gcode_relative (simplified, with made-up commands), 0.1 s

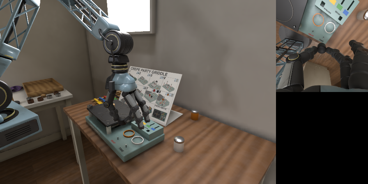R 353 -419 179, -9 -4 -100, 20 -98 2, 24, tips 0 -26 175, 30 94 176, 0 22 178, -30 95 176. Base. Camera -56 -807 484, 75 56 -34, 59 -81 -3

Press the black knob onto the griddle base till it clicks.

G91 G1 X0.2 Y-3.4 Z-16.0 A0.0 B0.0 C0.0 S9.2
